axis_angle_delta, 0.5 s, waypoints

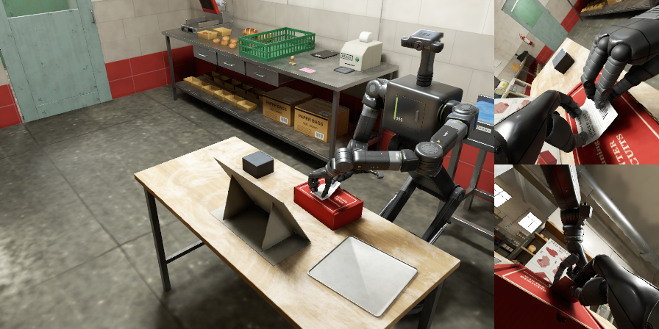R 527 9 936, 87 0 -48, 48 0 87, 0, tips 15 42 124, 20 52 126, 4 52 125, -12 46 120, -28 50 109. L 603 7 916, 15 0 -99, -3 100 0, 34, tips 15 -22 125, 24 -71 125, 6 -71 125, -10 -40 66, -21 -39 59. Base. Camera 1600 1042 1879, -46 -73 -50, -84 55 -4

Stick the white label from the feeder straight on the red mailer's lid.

right position: 0.0 0.0 0.0; thumb: 0.0 -0.3 0.0; index: 0.0 0.2 0.0; middle: 0.0 0.3 0.0; ring: 0.0 0.3 0.0; little: 0.0 0.3 0.0
left position: 0.0 0.1 -0.5; rotation: 0.94 0.34 0.09 0.2; gripper: 3.5; thumb: 0.0 0.0 -0.1; index: 0.0 -0.1 0.1; middle: 0.0 0.0 0.0; ring: 0.0 0.0 0.0; little: 0.0 0.0 0.0
base: 0.0 0.0 0.0
